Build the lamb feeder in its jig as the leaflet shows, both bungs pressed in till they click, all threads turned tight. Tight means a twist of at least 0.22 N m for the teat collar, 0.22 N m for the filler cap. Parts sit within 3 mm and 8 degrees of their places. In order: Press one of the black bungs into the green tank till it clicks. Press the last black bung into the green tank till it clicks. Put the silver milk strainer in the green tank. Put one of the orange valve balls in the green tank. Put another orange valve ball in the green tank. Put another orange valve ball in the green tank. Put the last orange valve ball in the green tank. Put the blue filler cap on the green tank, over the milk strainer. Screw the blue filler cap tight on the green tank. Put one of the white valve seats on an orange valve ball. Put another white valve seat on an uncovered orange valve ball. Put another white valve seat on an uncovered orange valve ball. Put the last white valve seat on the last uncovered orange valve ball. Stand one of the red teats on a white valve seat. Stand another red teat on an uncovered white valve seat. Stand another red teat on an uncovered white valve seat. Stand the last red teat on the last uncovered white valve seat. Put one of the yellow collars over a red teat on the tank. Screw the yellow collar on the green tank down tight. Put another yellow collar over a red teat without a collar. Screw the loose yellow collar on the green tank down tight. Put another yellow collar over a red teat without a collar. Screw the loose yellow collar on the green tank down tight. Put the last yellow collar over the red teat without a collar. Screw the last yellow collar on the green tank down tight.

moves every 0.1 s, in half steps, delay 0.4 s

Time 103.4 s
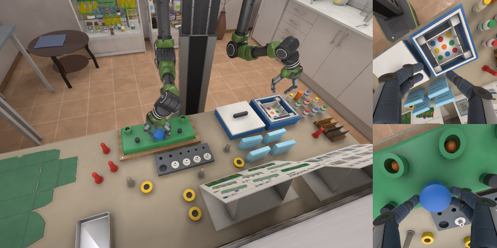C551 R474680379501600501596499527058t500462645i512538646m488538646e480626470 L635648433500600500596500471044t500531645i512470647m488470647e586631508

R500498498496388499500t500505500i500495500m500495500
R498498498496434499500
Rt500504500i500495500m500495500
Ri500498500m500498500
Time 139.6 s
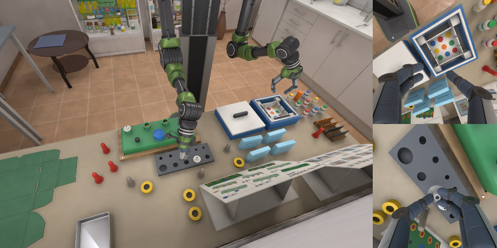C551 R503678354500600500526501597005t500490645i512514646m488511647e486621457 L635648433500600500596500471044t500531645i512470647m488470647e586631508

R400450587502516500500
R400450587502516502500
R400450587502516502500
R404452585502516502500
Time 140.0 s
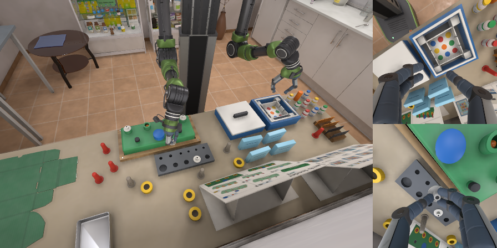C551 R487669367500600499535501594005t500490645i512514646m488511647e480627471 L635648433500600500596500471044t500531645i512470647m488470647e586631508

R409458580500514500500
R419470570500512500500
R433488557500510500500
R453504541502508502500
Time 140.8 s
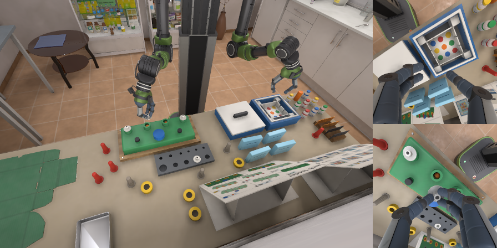C551 R458656392501600499549501587005t500490645i512514646m488511647e475630489 L635648433500600500596500471044t500531645i512470647m488470647e586631508

hold
hold
hold
R500522500
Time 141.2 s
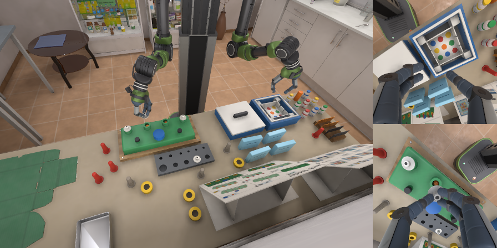C551 R456659394500600500550500586005t500490645i512514646m488511647e475630491 L635648433500600500596500471044t500531645i512470647m488470647e586631508

R500546500
R500562500
R500564500
R500556500
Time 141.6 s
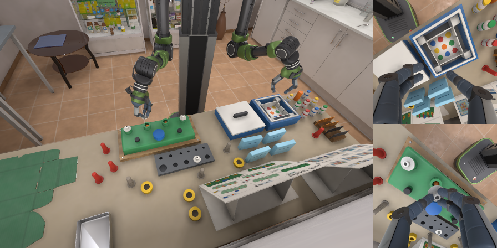C551 R456661394500600500550500586005t500490645i512514646m488511647e475630491 L635648433500600500596500471044t500531645i512470647m488470647e586631508

R500548500
R500536502
R498528502
hold
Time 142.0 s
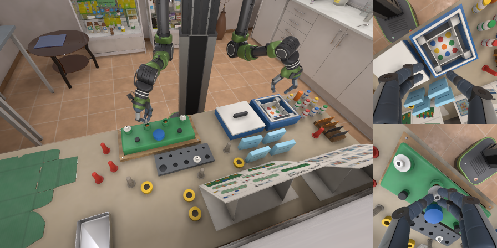C551 R456671394500600501550500586005t500490645i512514646m488511647e475631493 L635648433500600500596500471044t500531645i512470647m488470647e586631508

Rt500503499i500495498m500495498
hold
R500500502
hold
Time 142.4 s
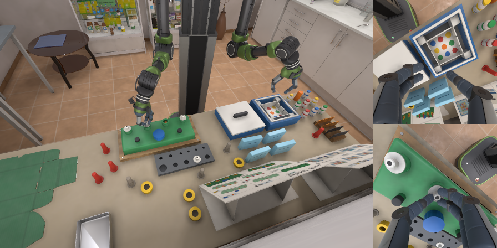C551 R456676394500600500550500586005t500490645i512514646m488511647e476631494 L635648433500600500596500471044t500531645i512470647m488470647e586631508

hold
Rt500502499i500498499m500498499
Rt500501500i500500501m500500501
Rt500499500i500502500m500502500
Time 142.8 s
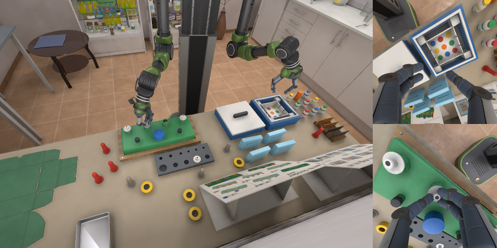C551 R456676394500600500550500586006t500489645i512513646m488511646e476631494 L635648433500600500596500471044t500531645i512470647m488470647e586631508

Rt500497500i500503500m500503500
Rt500496500i500504500m500504500
Rt500490500i500509500m500509500
Rt500491500i500510500m500510500
Rt500493500i500505500m500507500
Ri500500501m500503500
Ri500498500
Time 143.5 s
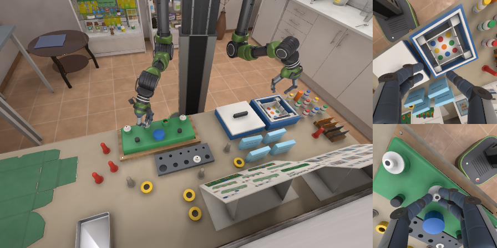C551 R456676394500600500550500586013t500486646i512517646m488514647e476631494 L635648433500600500596500471044t500531645i512470647m488470647e586631508

hold
hold
R504476499498498500500
R513458494498496498500
R538452477498492498500
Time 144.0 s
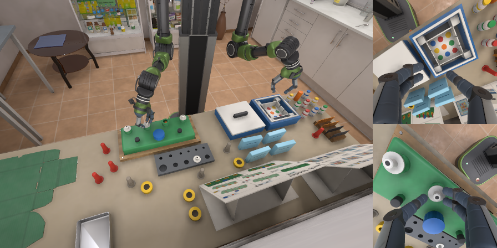C551 R456676394500600500550500586028t500477646i512522647m488522647e476631494 L635648433500600500596500471044t500531645i512470647m488470647e586631508

R566462461500492500500
R590476445500490500500
R605488438502490500500
R612494433500488500500
R614498432500488500500
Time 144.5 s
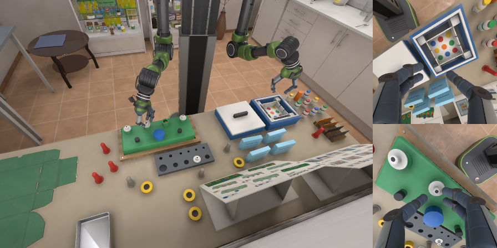C551 R459671392500600499548501588028t500477646i512522646m488522647e476630491 L635648433500600500596500471044t500531645i512470647m488470647e586631508

R614498432500488500500
R614498432500488498500
R614498432500488498500
R613498430498488498500
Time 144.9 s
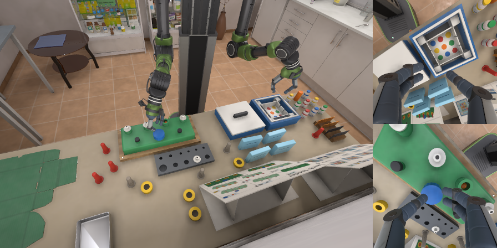C551 R476669381499600500543500590028t500477646i512522646m488522647e478629480 L635648433500600500596500471044t500531645i512470647m488470647e586631508

R613498430498488498500
R612500433498488498500
R605502438500488498500
R593506444500490500500
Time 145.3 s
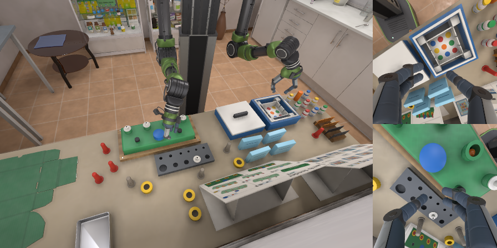C551 R495669370500600500536500593028t500477646i512522646m488522647e483625468 L635648433500600500596500471044t500531645i512470647m488470647e586631508

R575514456500492500500
R557522467498494500500
R533526482498496498500
R515524493
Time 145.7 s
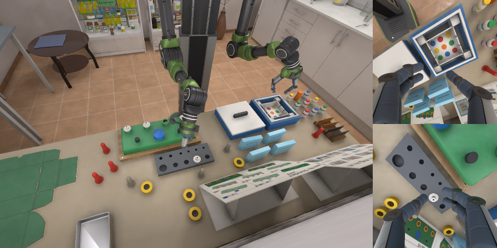C551 R513670358500600500530500595028t500477646i512522646m488522647e491619456 L635648433500600500596500471044t500531645i512470647m488470647e586631508

hold
hold
hold
R498500500
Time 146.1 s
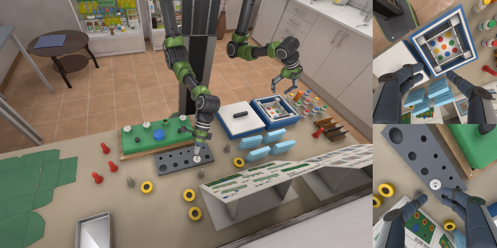C551 R523673353500600500527500596028t500477646i512522646m488522647e495615450 L635648433500600500596500471044t500531645i512470647m488470647e586631508

hold
hold
R498498502
R498510502
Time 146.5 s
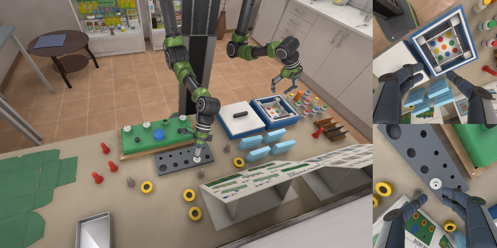C551 R523675353500600499527501596028t500477646i512522646m488522647e495615450 L635648433500600500596500471044t500531645i512470647m488470647e586631508

R498530502
R498552502
R498562502
R498562502
R498556502
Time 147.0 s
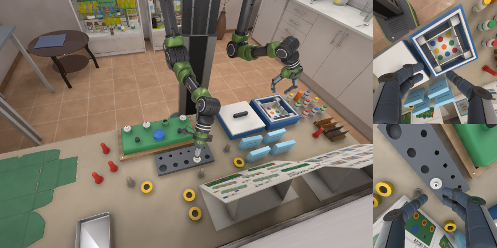C551 R523676352500600499527501596028t500477646i512522646m488522647e495615450 L635648433500600500596500471044t500531645i512470647m488470647e586631508

R498546502500500500500
R498536502
R498524502t500506500i500495500m500495500
R498514502
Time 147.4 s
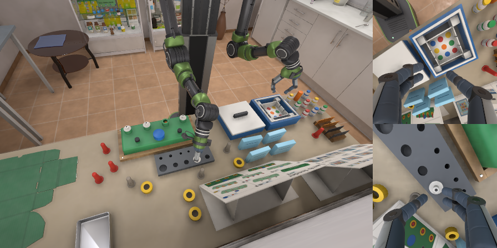C551 R523686352500600500527500596028t500477646i512522646m488522647e496614449 L635648433500600500596500471044t500531645i512470647m488470647e586631508

Rt500506500m500495500
Rt500506500i500495500m500494500
Rt500506500i500495500m500495500
Rt500506500i500495500m500494500
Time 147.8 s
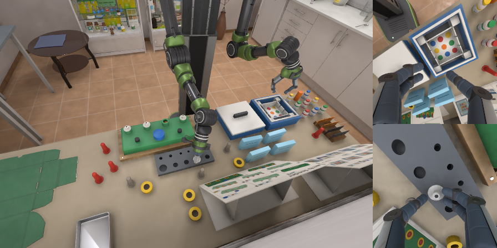C551 R523692352500600500527500596023t500480646i512520646m488520647e496613447 L635648433500600500596500471044t500531645i512470647m488470647e586631508

Rt500506500i500495500m500494500
Rt500501500i500498500m500494500
Rt500503498i500498499m500498499
Rt500507497i500496498m500496498
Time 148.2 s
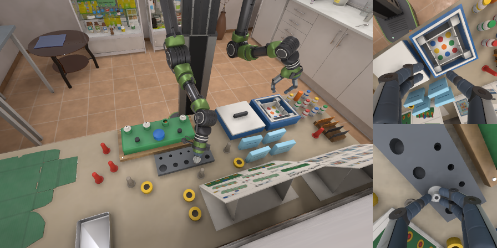C551 R523692353500600500527500596010t500487646i512514647m488514647e496613447 L635648433500600500596500471044t500531645i512470647m488470647e586631508

Rt500508496i500495498m500496497
hold
R498496502t500507497i500495498m500494498
R498478502i500494498m500494498
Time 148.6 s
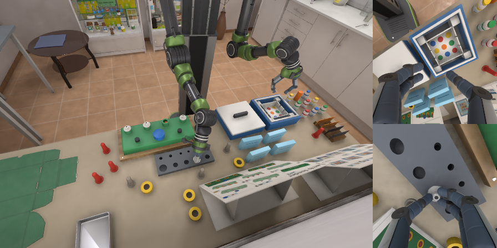C551 R523692353500600500527500596007t500488646i512513647m488512647e496613447 L635648433500600500596500471044t500531645i512470647m488470647e586631508

R495460505
R482442522
R463432543
R443430567t500507498m500493498
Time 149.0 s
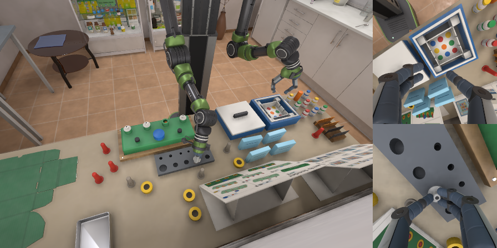C551 R523692353500600500527500596006t500490645i512513647m488512647e496613448 L635648433500600500596500471044t500531645i512470647m488470647e586631508

R428430584
R418432596
R413434601
R411436604
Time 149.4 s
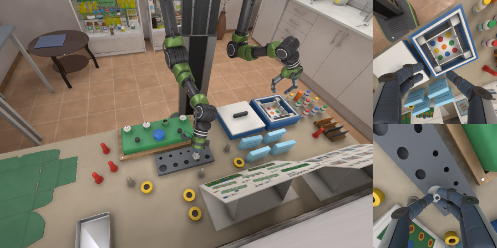C551 R519683356500600499527501596006t500490645i512513647m488512647e492619456 L635649433500600500596500471044t500531645i512470647m488470647e586631508

R411436604
R413436603
R413438601
R416442599
